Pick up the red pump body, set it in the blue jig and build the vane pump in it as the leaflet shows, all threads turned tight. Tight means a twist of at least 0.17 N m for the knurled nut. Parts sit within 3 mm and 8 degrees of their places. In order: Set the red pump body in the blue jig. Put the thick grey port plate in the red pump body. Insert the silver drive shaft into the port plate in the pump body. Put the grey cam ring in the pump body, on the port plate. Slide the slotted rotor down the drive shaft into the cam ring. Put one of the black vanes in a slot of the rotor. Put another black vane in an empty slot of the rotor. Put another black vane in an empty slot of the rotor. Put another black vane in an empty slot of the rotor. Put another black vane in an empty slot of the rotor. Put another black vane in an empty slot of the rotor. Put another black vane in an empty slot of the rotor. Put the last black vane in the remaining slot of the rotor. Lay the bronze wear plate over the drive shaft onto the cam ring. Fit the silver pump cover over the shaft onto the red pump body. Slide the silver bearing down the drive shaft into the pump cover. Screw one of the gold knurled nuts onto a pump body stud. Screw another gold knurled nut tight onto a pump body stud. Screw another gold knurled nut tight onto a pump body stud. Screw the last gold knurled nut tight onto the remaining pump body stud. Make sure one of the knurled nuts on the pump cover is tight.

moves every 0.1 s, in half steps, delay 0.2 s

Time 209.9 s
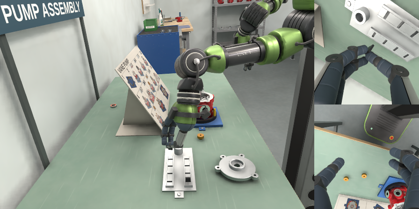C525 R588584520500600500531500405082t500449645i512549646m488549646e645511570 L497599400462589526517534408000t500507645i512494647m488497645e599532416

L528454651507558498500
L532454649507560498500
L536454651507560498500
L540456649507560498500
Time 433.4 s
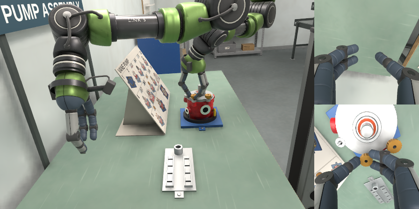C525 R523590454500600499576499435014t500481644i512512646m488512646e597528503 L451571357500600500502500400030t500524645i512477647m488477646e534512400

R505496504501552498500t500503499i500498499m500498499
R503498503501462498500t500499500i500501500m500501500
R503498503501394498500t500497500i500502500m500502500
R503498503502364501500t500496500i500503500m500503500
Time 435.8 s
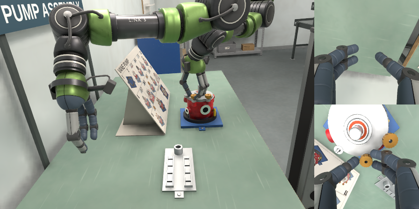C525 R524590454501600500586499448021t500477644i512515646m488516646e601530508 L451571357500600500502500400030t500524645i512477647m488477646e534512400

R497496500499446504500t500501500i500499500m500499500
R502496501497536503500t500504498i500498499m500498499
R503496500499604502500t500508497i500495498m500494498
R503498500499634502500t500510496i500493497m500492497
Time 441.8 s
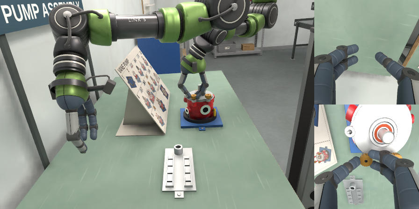C525 R523590454501600499598499482014t500481644i512511645m488512645e602530510 L451571357500600500502500400030t500524645i512477647m488477646e534512400

R503498503502646501500
R503498503503646500500
R502496504503596500500t500505499i500496499m500496499
R502496504503508500500t500499500i500500501m500499500
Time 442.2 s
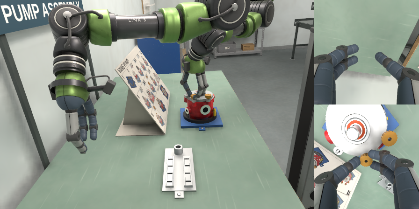C525 R523590454499600498553499415014t500481644i512511645m488512645e593526500 L451571357500600500502500400030t500524645i512477647m488477646e534512400

R502498504501424498500t500498500i500501500m500501500
R505498504501378498500t500497500i500502500m500503500
R505498504502360501500t500497500i500502499
R505498504502356501500m500503500
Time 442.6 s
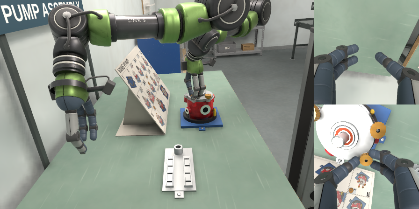C525 R523590454500600499550499413017t500479645i512514646m488513646e595527501 L451571357500600500502500400030t500524645i512477647m488477646e534512400

R503500503500354503500t500503501i500501501m500501501
R502500501500354503500t500503501i500502501m500501501
R499498502499406504500t500504501
R500498503499494504500t500502499i500498499m500498499
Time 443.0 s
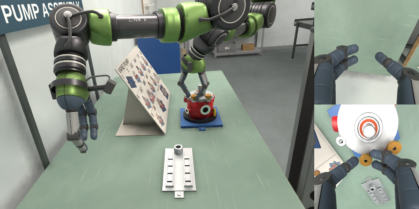C525 R524590454502600500599499488021t500478646i512516647m488517647e604531511 L451571357500600500502500400030t500524645i512477647m488477646e534512400

R503498503499576502500t500506497i500494498m500494498
R504500501499622502500t500512495i500489496m500489496
R503498500500640500500i500490497m500490497
R503498503500644500500
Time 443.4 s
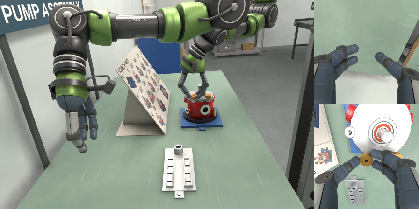C525 R523590454501600500598499481016t500480645i512513645m488514646e602530510 L451571357500600500502500400030t500524645i512477647m488477646e534512400

R503498503500646500500i500493498
R503498503502646501500
R503498503503596500500t500506498i500497499m500496499
R503498503503506500500t500499500i500500499m500499500
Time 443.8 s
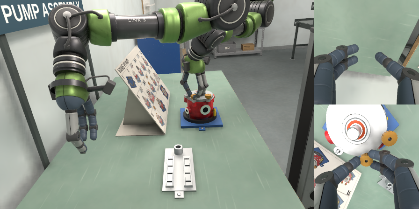C525 R523590454500600498552499415014t500481644i512512645m488513646e593526500 L451571357500600500502500400030t500524645i512477647m488477646e534512400

R503498503501424498500t500498500i500501500m500501500
R503498503501376498500t500497500i500502500m500503500
R505498504502360501500t500497500i500503500m500504500
R503498503500354503500
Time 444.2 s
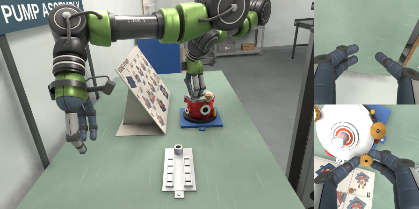C525 R523590454500600499550499413017t500479645i512514646m488514646e595527501 L451571357500600500502500400030t500524645i512477647m488477646e534512400

R502498501500354503500t500502500i500499500m500498500
R500498500500354503500t500507498i500495499m500493498
R497496500499404504500t500498501i500502501m500501500
R500496500499494504500t500503499i500500501m500499499
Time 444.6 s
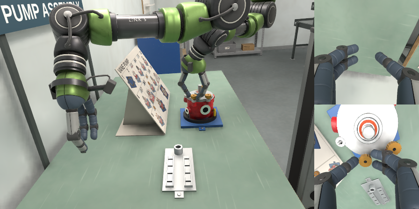C525 R524590454502600500597499478020t500478645i512515645m488516646e604531511 L451571357500600500502500400030t500524645i512477647m488477646e534512400

R502496501497576503500t500507498i500497499m500496499
R502498501499622502500t500512496i500492497m500491497
R502498501499640502500
R502498501502644501500m500493498
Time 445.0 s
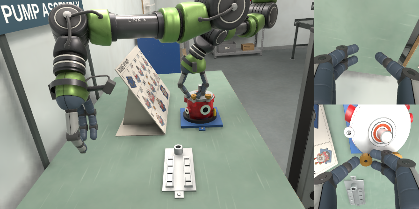C525 R524590454501600499596499471015t500480644i512512645m488513645e602530510 L451571357500600500502500400030t500524645i512477647m488477646e534512400

R503498503502646501500i500494498
R503498503500644500500
R503496503501594498500t500505499i500497499m500496499
R502498504503506500500t500499500i500501500m500500499
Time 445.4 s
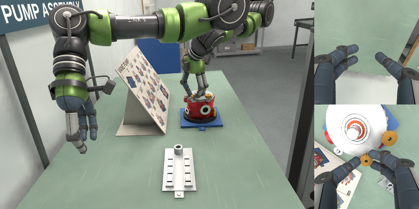C525 R523590454500600499552499415014t500481644i512512645m488513645e593526500 L451571357500600500502500400030t500524645i512477647m488477646e534512400

R503498503503424500500t500498500i500502500m500501500
R503498503502376501500t500497500i500502500m500502500
R503498503500360500500m500502500
R503498503502354501500
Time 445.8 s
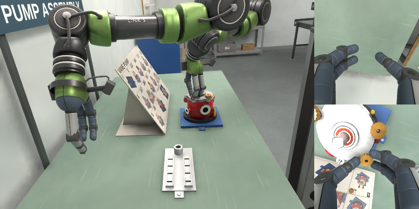C525 R523590454500600500549499413018t500479644i512514645m488514645e595527501 L451571357500600500502500400030t500524645i512477647m488477646e534512400

R502498501500354503500t500502501i500501501m500502501
R500498500499354504500m500502501
R497496500499404504500t500498501i500502501
R500496500499492504500t500503499i500498499m500497499
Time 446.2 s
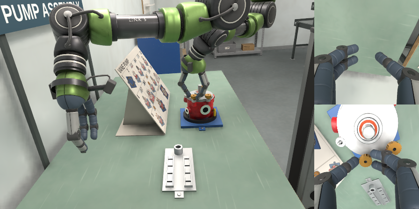C525 R524590454502600501597499477021t500478645i512515646m488516646e604531511 L451571357500600500502500400030t500524645i512477647m488477646e534512400

R502496501497574503500t500509497i500492498m500492498
R502498501499622502500t500512496i500490497m500490497
R502498501499640502500t500511496
R502498501502644501500t500511496m500493498
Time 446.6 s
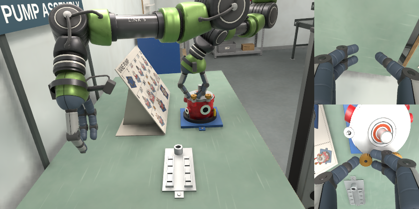C525 R524590454501600500598499481016t500480645i512512645m488513645e602530510 L451571357500600500502500400030t500524645i512477647m488477646e534512400

R503496503502644501500i500494498
R503496503500644500500
R502496504501596498500t500505499i500497499m500496499
R502496504503506500500t500499500i500499500m500500499
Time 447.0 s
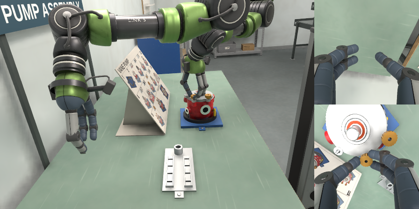C525 R524590454500600499553499415014t500481644i512511645m488513646e593526500 L451571357500600500502500400030t500524645i512477647m488477646e534512400

R503498503503424500500t500498500i500501500m500501500
R503498503502376501500t500497500i500502500m500502500
R503498503502360501500
R502498501500354503500m500502500
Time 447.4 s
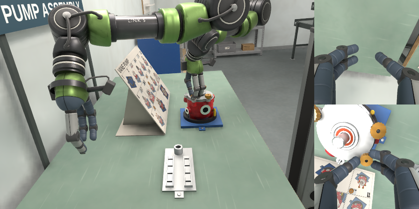C525 R523590454500600499549499413017t500479644i512514646m488514646e595527501 L451571357500600500502500400030t500524645i512477647m488477646e534512400

R500498500500352503500t500502501i500501501m500501501
R500498500500352503500m500501501
R499496502499378504500t500499500
R499496502498424506500t500504499i500497499m500497499
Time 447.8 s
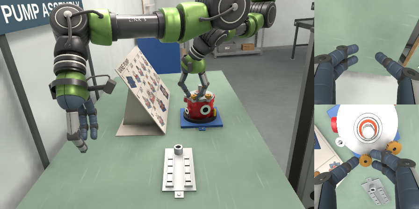C525 R524590454502600501599498488021t500478645i512515646m488517647e603531511 L451571357500600500502500400030t500524645i512477647m488477646e534512400

Rt500508497i500493497m500493497
Rt500512496i500490496m500490496
R501496498499496502500
Rm500493498
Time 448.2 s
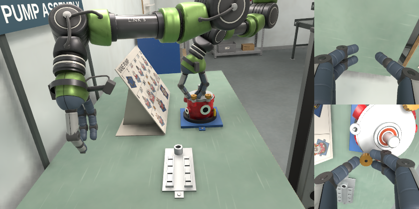C525 R523590454500600500598500520015t500481644i512513646m488514645e606531515 L451571357500600500502500400030t500524645i512477647m488477646e534512400

Rt500506499i500495499m500496500
R502496501500508500500
R504498501500546500500t500507498i500493498m500495498
R504498501498590499500t500505498i500493498m500495498
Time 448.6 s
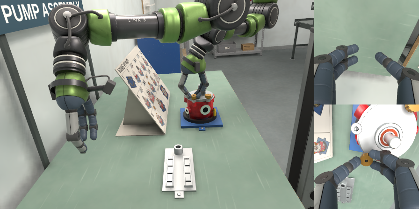C525 R523590454500600500598500521015t500481645i512513646m488513646e606531515 L451571357500600500502500400030t500524645i512477647m488477646e534512400

R504498501500624500500i500495498
R502498501500640500500t500508497i500495498
R502498501502646501500t500510496i500494497m500495498
R502498504502646501500t500511496i500493497m500494498
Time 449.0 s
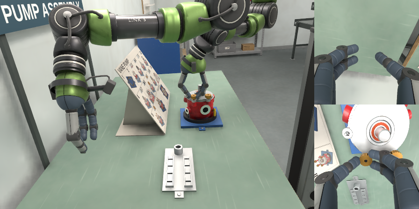C525 R524590454501600499596499472014t500480645i512512646m488512646e602530509 L451571357500600500502500400030t500524645i512477647m488477646e534512400

R503498503502646501500
R505496504503630500500t500508497i500494498m500495498
R505496504503554500500t500503499i500498499m500498499
R502496504501464498500t500499500i500501500m500501500
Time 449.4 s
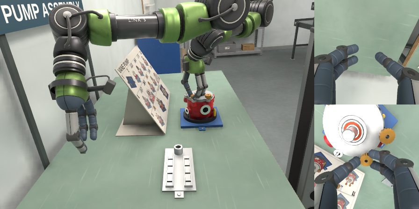C525 R523590454499600498544499410014t500481644i512512646m488513646e592526499 L451571357500600500502500400030t500524645i512477647m488477646e534512400

R503498503501396498500t500497500i500502500m500502500
R503498503500366500500t500497500i500503500m500503500
R503498503502356501500t500497500m500503500
R503498503500354503500t500502501i500500501m500500501
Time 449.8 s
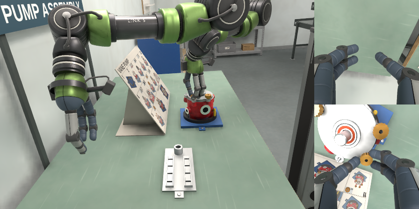C525 R523590454500600499558499418019t500479644i512515646m488515646e596528503 L451571357500600500502500400030t500524645i512477647m488477646e534512400

R502498501500354503500
R500498500499362504500t500503501
R499498502499402504500t500503499i500497499m500498499
Rt500507497i500494497m500495497
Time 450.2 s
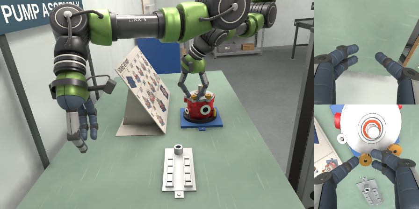C525 R524590454502600500599498488020t500478646i512515647m488516647e604531512 L451571357500600500502500400030t500524645i512477647m488477646e534512400

Rt500510495i500491496m500492496
R503498500499494502500t500507497i500493497m500494498
Rt500508498i500492498m500494499
Rt500508498
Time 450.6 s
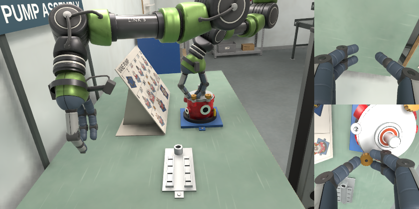C525 R523590454500600500598500520015t500481644i512513646m488513645e606531514 L451571357500600500502500400030t500524645i512477647m488477646e534512400

Rt500506498i500494498m500495499
R503498503500526500500t500506498
R503498503500570500500
R503498503500610500500
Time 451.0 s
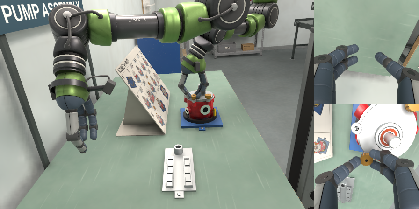C525 R523590454500600500598500521015t500481644i512513646m488513646e606531514 L451571357500600500502500400030t500524645i512477647m488477646e534512400

R503498503500634500500
R503498503500642500500t500509497i500493498m500494498
R503498503502644501500t500510497m500493498
R503498503502644501500t500511496i500492497m500492497
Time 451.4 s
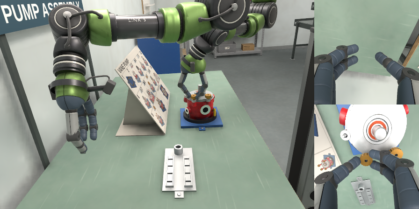C525 R523590454501600499592499462014t500481644i512512646m488513646e600530507 L451571357500600500502500400030t500524645i512477647m488477646e534512400

R503498503502644501500
Rt500505498i500496498m500496498
R503498503503506500500t500499500i500500501m500500501
R503498503501424498500t500498500i500501500m500501500
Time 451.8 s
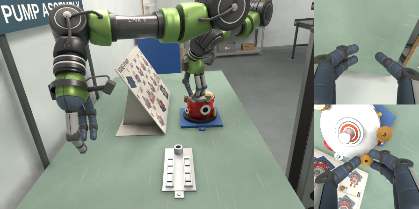C525 R523590454499600499529499404014t500481644i512512646m488513646e591525498 L451571357500600500502500400030t500524645i512477647m488477646e534512400

R503498503501376498500t500497500i500502500m500502500
R503498503502360501500t500497500i500503499m500504499
R502498504500356503500m500503500
R502498501500354503500t500502500i500498500m500497500
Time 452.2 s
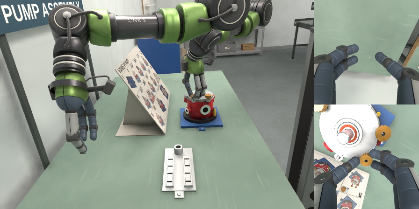C525 R524590454501600500566499425019t500478644i512514646m488515646e597528504 L451571357500600500502500400030t500524645i512477647m488477646e534512400

R500496500500354503500t500507499i500493499m500493499
R498496499499380504500t500503501i500500501m500499500
R498496499498424506500t500502500i500501500m500500499
R500496500t500505498i500497499m500497499
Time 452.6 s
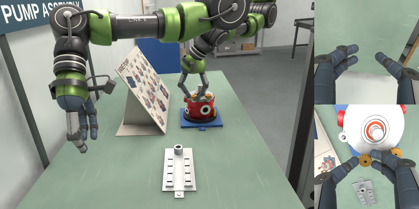C525 R524590454502600501600498498016t500479645i512512646m488513646e605531513 L451571357500600500502500400030t500524645i512477647m488477646e534512400

Ri500494497m500495498
hold
Rt500506499i500493498m500494499
Rt500506498
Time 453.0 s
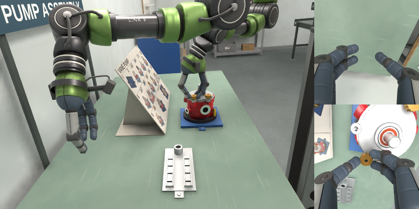C525 R523590454499600500598500521016t500480644i512513646m488513645e607531515 L451571357500600500502500400030t500524645i512477647m488477646e534512400

hold
R502496501t500506498
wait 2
R502496501498546499500
R502498501498592499500
R502498501500628500500
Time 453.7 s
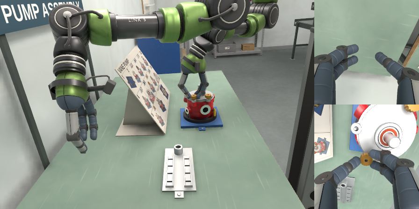C525 R523590454500600500599500516015t500481644i512513646m488513646e606531514 L451571357500600500502500400030t500524645i512477647m488477646e534512400

R502498501500640500500t500508498i500493497m500493497
R503496503502644501500t500509497i500492497m500492497
R502496504502646501500t500510497i500491497m500491497
R502496504503646500500t500511496i500491496
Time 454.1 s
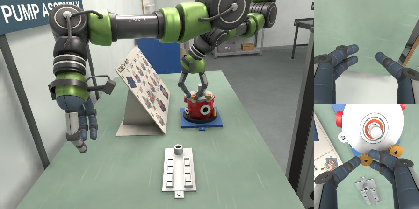C525 R523590454500600499588499453014t500481645i512512646m488512646e599529506 L451571357500600500502500400030t500524645i512477647m488477646e534512400

R503496505501630498500t500508497i500493497m500493497
R503496505501552498500t500502499i500498499m500498499
R502498504501462498500t500499500i500501500m500501500
R503498503502394501500t500497501i500502500m500501500
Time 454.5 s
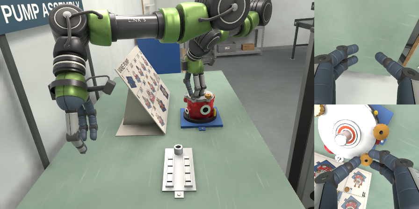C525 R523590454499600499528499404014t500481644i512512646m488513646e591525498 L451571357500600500502500400030t500524645i512477647m488477646e534512400

R503498503502364501500t500496500i500502499m500503499
R503498503502356501500t500496500i500502499
R502498501502354501500t500503500i500500501m500499500
R502498501500354503500t500503501i500500501m500501501
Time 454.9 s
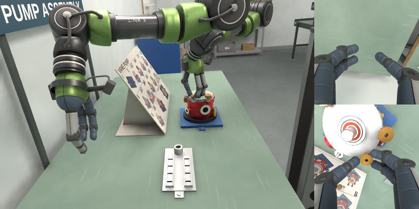C525 R524590454501600500580499440021t500477645i512516646m488516646e598529505 L451571357500600500502500400030t500524645i512477647m488477646e534512400

R500498500499368504500t500503501m500502501
R500498500499438504500t500501499i500498499m500499499
R502498501497520503500t500506497i500495498m500494498
R502498501497584503500t500510496i500491497m500491497
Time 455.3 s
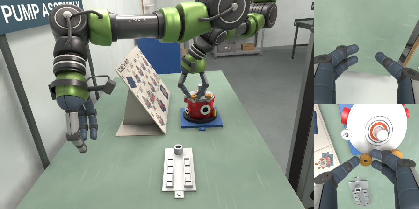C525 R523590454501600501600499504020t500479646i512516647m488517647e605531513 L451571357500600500502500400030t500524645i512477647m488477646e534512400

R502498501499612502500t500511496i500491497m500490497
R502498501500620503500
R503496503500622500500
R503498503500622500500
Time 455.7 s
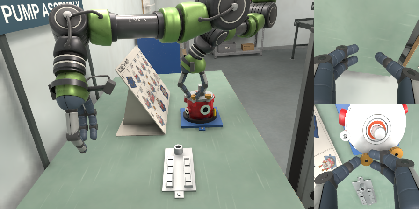C525 R523590454500600499593499462014t500482644i512512645m488513646e601530508 L451571357500600500502500400030t500524645i512477647m488477646e534512400

R503498503500616500500
R503496503503582500500
R502496504503544500500
hold
